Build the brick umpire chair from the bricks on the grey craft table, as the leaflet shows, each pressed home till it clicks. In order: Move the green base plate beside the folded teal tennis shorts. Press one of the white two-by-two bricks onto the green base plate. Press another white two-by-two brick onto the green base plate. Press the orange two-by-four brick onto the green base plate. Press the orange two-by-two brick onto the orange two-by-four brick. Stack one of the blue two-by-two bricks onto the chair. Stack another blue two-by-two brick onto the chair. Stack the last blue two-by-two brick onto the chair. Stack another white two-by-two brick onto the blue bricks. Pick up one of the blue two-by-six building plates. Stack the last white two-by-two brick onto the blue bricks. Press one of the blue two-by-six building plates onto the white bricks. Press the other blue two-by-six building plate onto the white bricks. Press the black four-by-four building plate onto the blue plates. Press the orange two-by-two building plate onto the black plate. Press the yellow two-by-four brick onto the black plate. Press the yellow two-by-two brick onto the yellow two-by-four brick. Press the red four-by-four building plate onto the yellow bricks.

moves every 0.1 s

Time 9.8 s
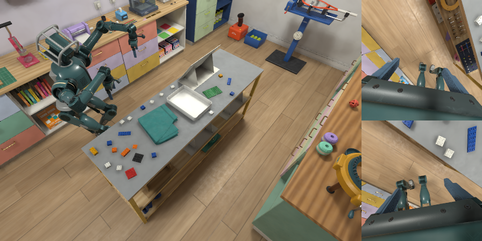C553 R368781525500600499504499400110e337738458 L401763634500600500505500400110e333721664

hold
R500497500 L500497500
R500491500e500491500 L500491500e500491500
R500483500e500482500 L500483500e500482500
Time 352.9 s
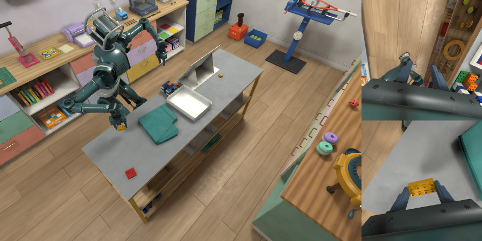C553 R390810468500600500595501530062e313758474 L454805650500600500573500432048e413738712

R546495542501473500500e545492467
R544495543500474500500e552491469
R542495543500474499500e556487473
R542494545501473499500e562483476
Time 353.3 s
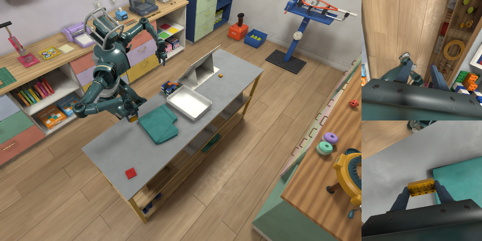C553 R409808487500600499575501566062e336753461 L454805650500600500573500432048e413738712

R540494546501473500500
R539494546501474500500
R538495547501474500500
R537495548501474499500
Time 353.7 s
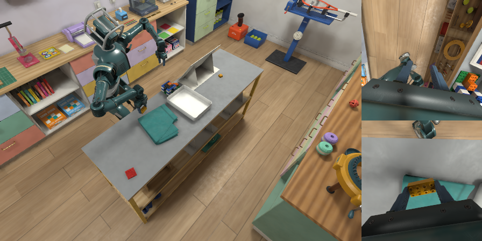C553 R426805508499600500542501591062e368745457 L454805650500600500573500432048e413738712

R537495549500474499500e570480513
R536495550500473499500
R535494550501473500500
R534494551501474500500
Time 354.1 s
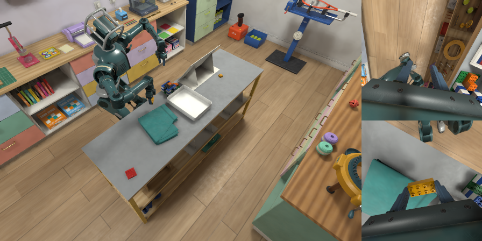C553 R441803531499600499502501600062e399737467 L454805650500600500574500432048e413738712

R533494551501474499500
R533495552501474499500e549492541
R532495551501474499500
R532495552500473499500
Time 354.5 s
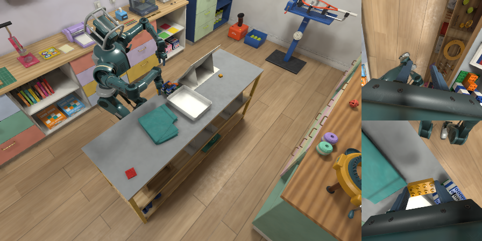C553 R453801551499600500467500594062e420734485 L454805650500600500573500432048e413738712

R532496551500474499500
R530497548501476499500
R526500542501479499500
R520505531501483499500
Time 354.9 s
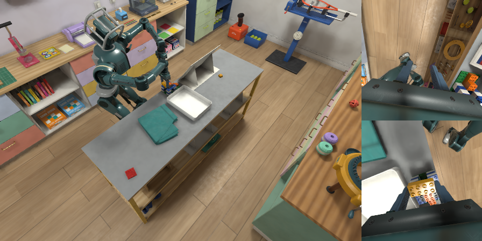C553 R466800575499600500433500574062e433735506 L454805650500600500573500432048e413738712

R515510521500487499500
R509507510500493499500
hold
hold
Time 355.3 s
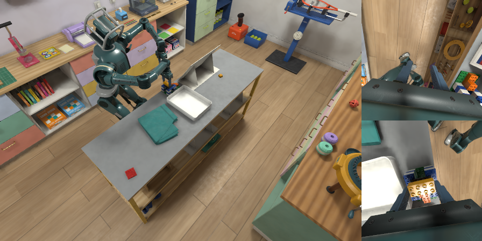C553 R469803579500600500426500567062e435738513 L454805650500600500573500432048e413738712

R500500499
hold
hold
R501504500501501501500
R502508500
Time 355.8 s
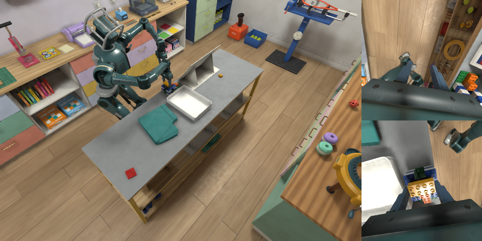C553 R469804579499600501427499568062e435738512 L454805650500600500573500432048e413738712

R502508500
R501505500
hold
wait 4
R499501500
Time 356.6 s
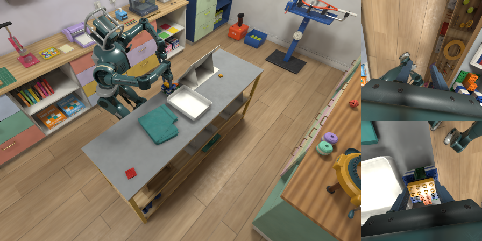C553 R469806579499600501427499568062e436739513 L454805650500600500574500432048e413738712

hold
R500503500
R500504500
R500507500
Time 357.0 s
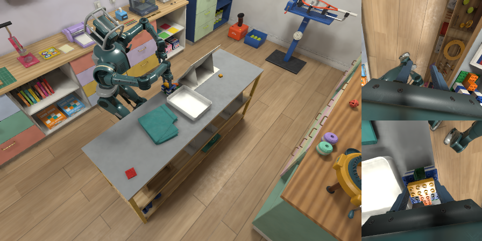C553 R469806579499600501427499568062e436740513 L454805650500600500573500432048e413738712

R500511500
R500514500
R500517500
hold
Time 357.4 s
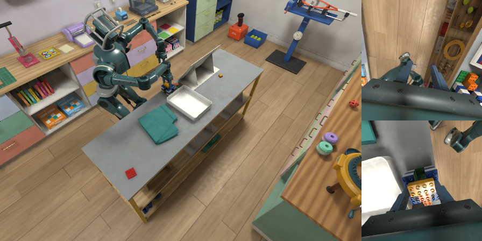C553 R469807579499600501427499568062e436740513 L454805650500600500573500432048e413738712

hold
R500508500 L499489504500499500506
R500502500500500501512 L496476508500498500500
R500500500 L492466513500496500500
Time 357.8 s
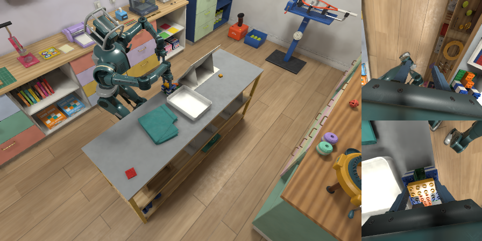C553 R469807579499600500427499568065e436740513 L453800652500600499575500433054e410737714

R500499501 L488460518500495500500
R500492500500500499500 L485457521501495500500
R499484498 L483457523501495501500
R492477488499500499500e493482486 L484461523500495501500
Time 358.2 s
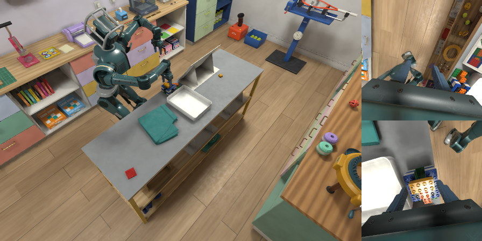C553 R469804578499600500427499568074e435739512 L446781661500600500580500439054e399735719

R483473476 L485465521500495500500
R474480463 L487474517501496500500
R468491453 L490484513501497501500
R465498449 L495492507
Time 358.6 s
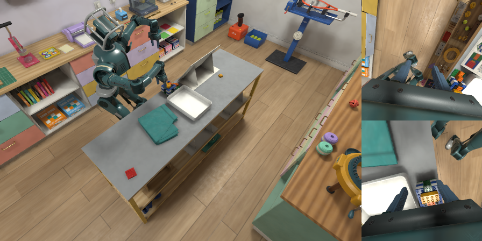C553 R457796560500600500427500568074e427733496 L440769669500600500583500445054e392736722

R465500449500500501512
R465502449
R465503449
R465503449e447506459
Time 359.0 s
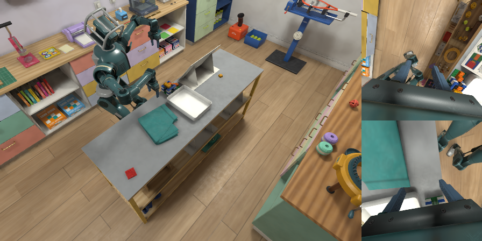C553 R442796537500600500427500568086e409735474 L440769669499600500583500445054e392736722

R465502450e442506464
R465502450499500500500
R466502449
R466503449
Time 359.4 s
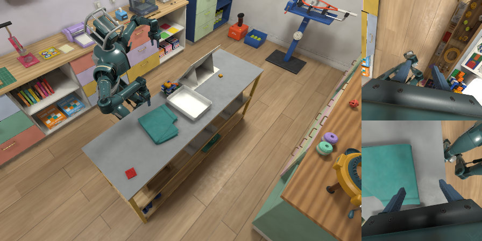C553 R427797515500600500427500568086e381740459 L440769669499600500583500445054e392736722

R466503449
R465502449
R465502448499500500500
R466502449
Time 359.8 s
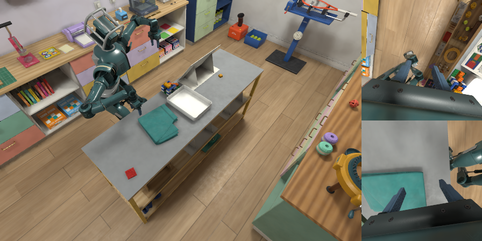C553 R412798492501600501427500568086e349750457 L440769669499600500583500445054e392736722

R465502448e439520519
R465502447e448519522
R465503447e456512523
R464503447e461500522
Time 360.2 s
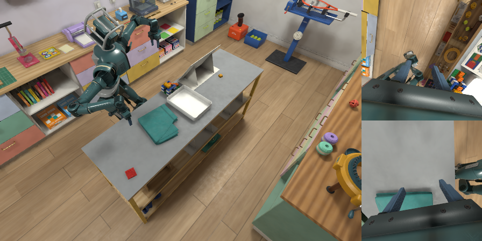C553 R399799472500600501427500568086e325757466 L440769669499600500583500445054e392736722

R465502448
R464502447498500501500
R465502448e484501513
R465502448e488502510
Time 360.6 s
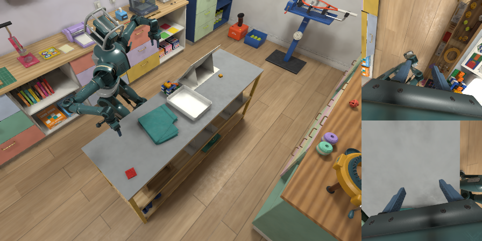C553 R384800450500600500427500568086e313756474 L440769669499600500583500445054e392736722

R466503449e493500506
R468504452e496498503
R471506458e499499501
R478511468
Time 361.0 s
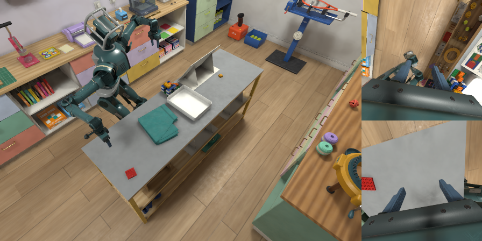C553 R370801429500600501427499568086e312756475 L440769669500600500583500445054e392736722

R486513478
R493508488
hold
R500500500
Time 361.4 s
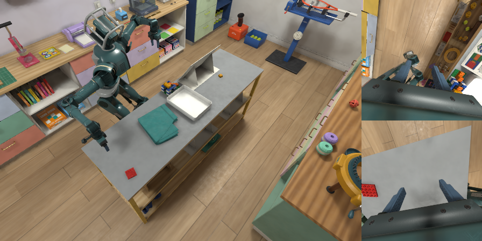C553 R366805423500600500427500568086e312756475 L440769669499600500583500445054e392736722

hold
hold
B501503495
B502507486
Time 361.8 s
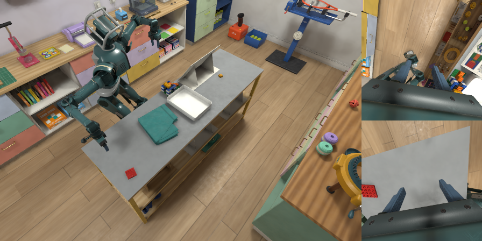C553 R364805424500600500428500569086e311756475 L441769668500600500583500444054e393736722

B503511476
L500500501 B504516468
B506520459
B508524451
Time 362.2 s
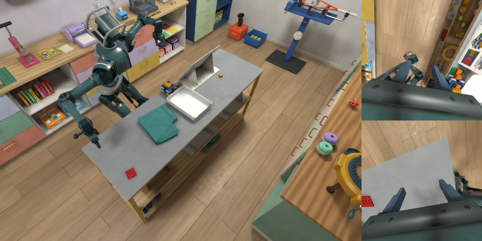C553 R349805431500600500436500577086e303756486 L452769666500600500576500435054e407736724

B509527444
B509530439
B510532434
B511534431
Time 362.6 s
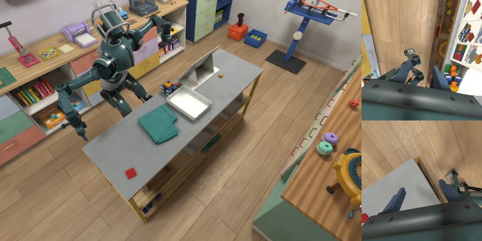C553 R324805448500600500452500587086e290756510 L470769658499600500562500422054e436736724

B512535426
B512536425
B512536425
B512535427
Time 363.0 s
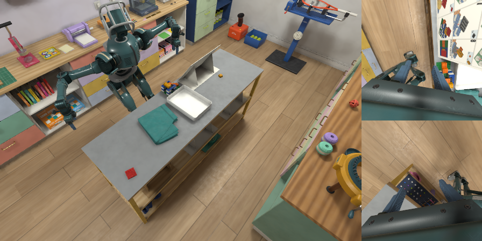C553 R301805470500600500470500595086e280756542 L487769647499600500545500411054e472736717

B511534430
B510532433
B510530438
B509527444
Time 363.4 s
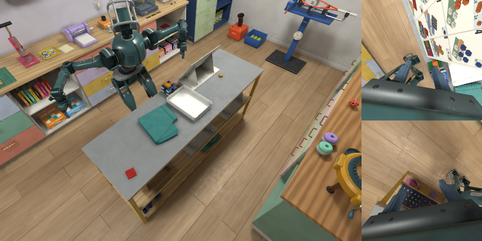C553 R282805500500600500493500600086e277756572 L503769630499600500523500403054e501736703

B508524450
B506520458
B504516467
B503512475
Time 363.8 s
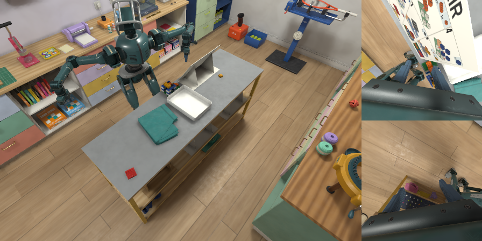C553 R275805518500600500505500600086e279756591 L510769619499600500511500401054e518736691

B502508485
B501503494
hold
hold
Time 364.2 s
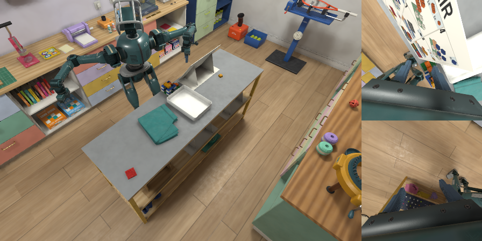C553 R274805520500600500507500600086e280756595 L511769617500600500509500400054e522736688

hold
hold
hold
B499501499
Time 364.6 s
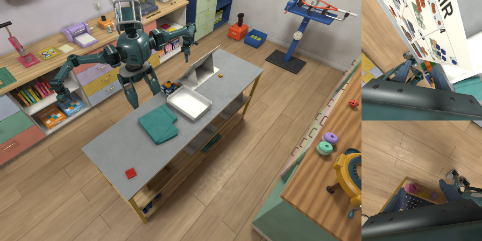C553 R274805521500600500507500600086e279756595 L511769617500600500509500400054e522736688

B497504497
B495507494
B493509491
B491511489
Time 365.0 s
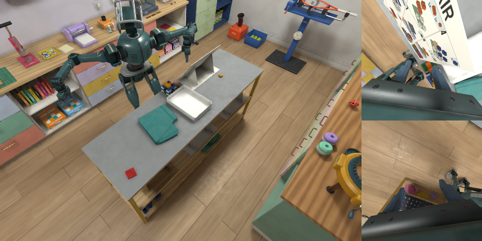C553 R273805526500600500509500600086e280756600 L512769619500600500508500400054e524736689

B488514486
B487517484
B485519482
B483521480
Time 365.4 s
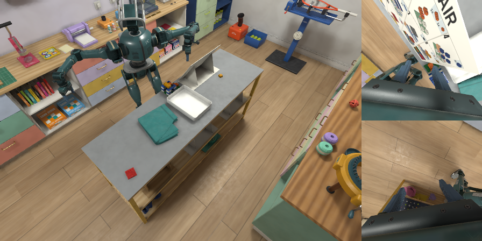C553 R270805541500600500513500599086e281756614 L513769622500600500503500400054e529736692

B481524478
B480526476
B479528474
B478529472
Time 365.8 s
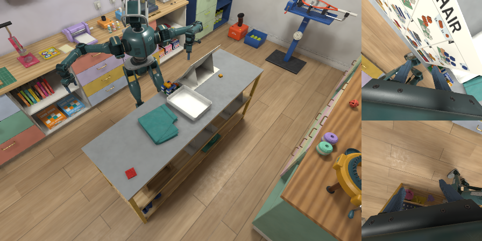C553 R268805567500600500522500598086e284756637 L517769628500600500494500400054e537736696

B476531471
B474533469
B473535467
B473536466
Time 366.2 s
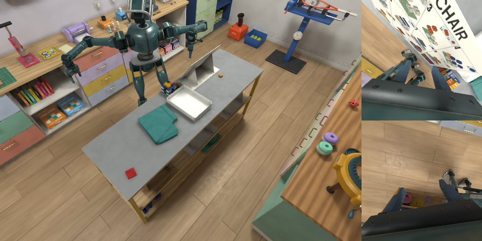C553 R267805598500600500531500595086e290756665 L521769634500600500485500401054e547736700

B472537466
B471538465
B471539464
B471539463
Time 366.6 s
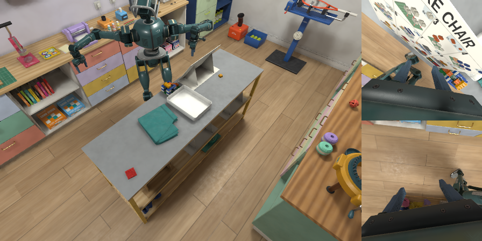C553 R271805633500600500541500591086e301756696 L527769640500600500474500403054e560736703

B470540462
B469540462
B469540463
B470540463
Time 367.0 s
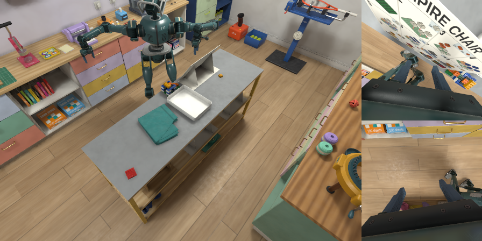C553 R279805668500600500552500586086e316756728 L534769646500600501463500407054e574736704

B470541462
B470540463
B471538464
B472537465
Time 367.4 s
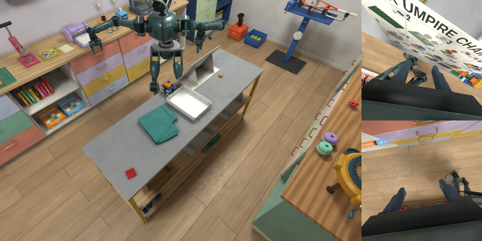C553 R289805698500600500560500580086e334756758 L540769651500600500454500411054e588736704

B472537466
B472536467
B474534468
B475533468
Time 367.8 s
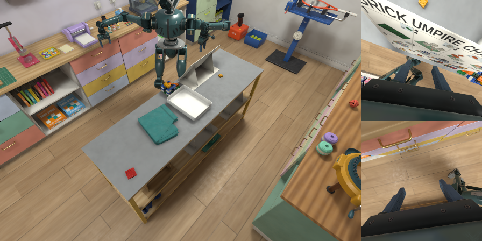C553 R304805731500600500569500572086e353756782 L548769655500600501444500417054e601736703

B476532470
B477530472
B478528474
B480526476
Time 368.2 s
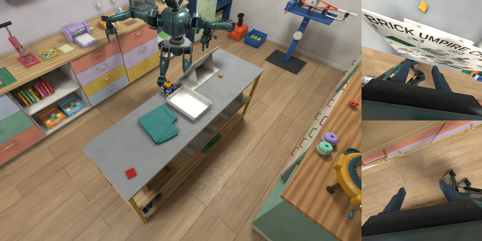C553 R316805752500600500574500567086e372756802 L554769657500600501438500422054e611736701

B482523478
B483521480
B485519482
B487516484
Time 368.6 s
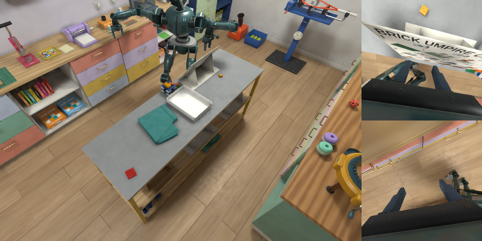C553 R328805770500600500579500562086e386756815 L559769659500600500432500426054e618736699

B489514486
B491512489
B493509492
B495506494
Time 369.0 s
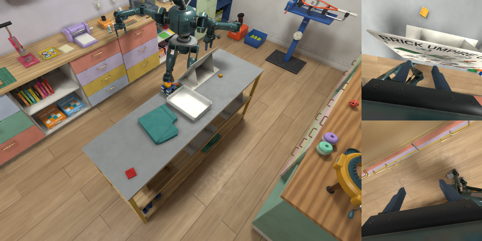C553 R334805778500600500581500559086e394756821 L561769659500600501430500428054e622736697

B497504496
hold
hold
hold
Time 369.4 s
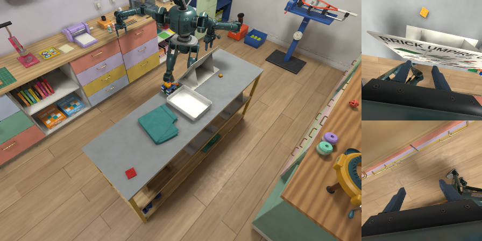C553 R335805779500600500581500559086e396756823 L562769659500600501430500429054e623736697

hold
hold
L503487498500495500500
L508474494500489500500
L519471486500485500500
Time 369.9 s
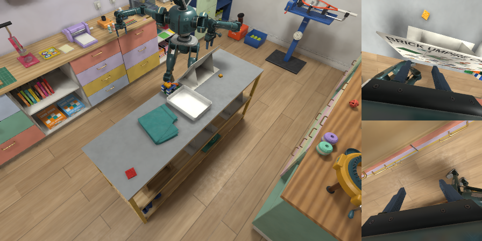C553 R335805779500600500581500559086e396756823 L563763658500600500436500423054e623735696

L530475477500482500500
L539484470500480500500e502499504
L544496467500479500500e504498508
L541515469500479499500
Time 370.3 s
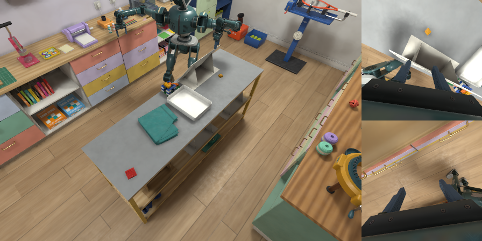C553 R335805779500600500581500559086e396756823 L580756647499600501461501408054e624734698

L536531473500478499500
L527544480500478499500
L520553485499478499500
L513557490499479500500
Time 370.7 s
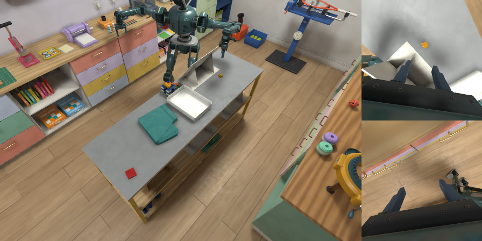C553 R335805779500600500581500559086e396756823 L592770638500600501490501401054e626740701

L509558493499479500500
L506558496500479500500
L504558498500479500500
L502554498499480500500
